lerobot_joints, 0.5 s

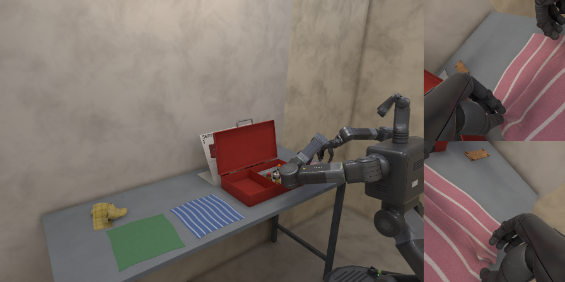R joints 89 42 -79 121 54 -81 64, 481 -100 47, 0 0 -100, 97 25 0, 38, tips 15 19 124, 21 72 126, 4 73 125, -13 73 122, -27 75 109. L joints 77 37 -64 123 50 -93 60, 468 89 60, 0 0 -100, -97 24 0, 0, tips 14 -41 125, 24 -50 126, 6 -51 125, -10 -43 56, -22 -42 51. Torso joints 207. Base. Camera -538 1387 782, 79 -50 -34, -54 -84 -1
{"right_j1.pos": 88.7, "right_j2.pos": 42.5, "right_j3.pos": -79.3, "right_j4.pos": 121.2, "right_j5.pos": 53.7, "right_j6.pos": -80.5, "right_j7.pos": 63.8, "right_grip.pos": 40, "right_thumb_x.pos": 15.0, "right_thumb_y.pos": 19.4, "right_thumb_z.pos": 124.3, "right_index_x.pos": 20.9, "right_index_y.pos": 72.5, "right_index_z.pos": 125.5, "right_middle_x.pos": 4.3, "right_middle_y.pos": 73.3, "right_middle_z.pos": 125.3, "right_ring_x.pos": -12.6, "right_ring_y.pos": 73.3, "right_ring_z.pos": 121.6, "right_little_x.pos": -27.3, "right_little_y.pos": 75.3, "right_little_z.pos": 109.2, "left_j1.pos": 77.3, "left_j2.pos": 37.4, "left_j3.pos": -63.8, "left_j4.pos": 123.3, "left_j5.pos": 49.8, "left_j6.pos": -93.0, "left_j7.pos": 60.0, "left_grip.pos": 0, "left_thumb_x.pos": 14.3, "left_thumb_y.pos": -40.7, "left_thumb_z.pos": 125.1, "left_index_x.pos": 23.8, "left_index_y.pos": -50.4, "left_index_z.pos": 125.6, "left_middle_x.pos": 5.6, "left_middle_y.pos": -50.7, "left_middle_z.pos": 125.5, "left_ring_x.pos": -10.5, "left_ring_y.pos": -42.7, "left_ring_z.pos": 55.7, "left_little_x.pos": -22.1, "left_little_y.pos": -42.1, "left_little_z.pos": 50.8, "t1.pos": 206.6, "forward.pos": 0.0, "left.pos": 0.0, "turn_left.pos": 0.0}

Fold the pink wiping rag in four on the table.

{"right_j1.pos": 87.0, "right_j2.pos": 42.2, "right_j3.pos": -80.2, "right_j4.pos": 120.9, "right_j5.pos": 51.5, "right_j6.pos": -79.5, "right_j7.pos": 64.3, "right_grip.pos": 37, "right_thumb_x.pos": 15.1, "right_thumb_y.pos": 21.4, "right_thumb_z.pos": 123.9, "right_index_x.pos": 20.9, "right_index_y.pos": 72.0, "right_index_z.pos": 125.0, "right_middle_x.pos": 4.3, "right_middle_y.pos": 72.4, "right_middle_z.pos": 125.8, "right_ring_x.pos": -12.6, "right_ring_y.pos": 72.6, "right_ring_z.pos": 121.6, "right_little_x.pos": -27.2, "right_little_y.pos": 75.0, "right_little_z.pos": 109.3, "left_j1.pos": 77.3, "left_j2.pos": 37.4, "left_j3.pos": -63.8, "left_j4.pos": 123.3, "left_j5.pos": 49.8, "left_j6.pos": -92.9, "left_j7.pos": 60.0, "left_grip.pos": 0, "left_thumb_x.pos": 17.0, "left_thumb_y.pos": -59.4, "left_thumb_z.pos": 118.4, "left_index_x.pos": 20.9, "left_index_y.pos": -40.6, "left_index_z.pos": 121.5, "left_middle_x.pos": 5.4, "left_middle_y.pos": -42.5, "left_middle_z.pos": 121.6, "left_ring_x.pos": -10.7, "left_ring_y.pos": -42.6, "left_ring_z.pos": 55.6, "left_little_x.pos": -21.5, "left_little_y.pos": -41.7, "left_little_z.pos": 50.9, "t1.pos": 206.6, "forward.pos": 0.0, "left.pos": 0.0, "turn_left.pos": 0.0}
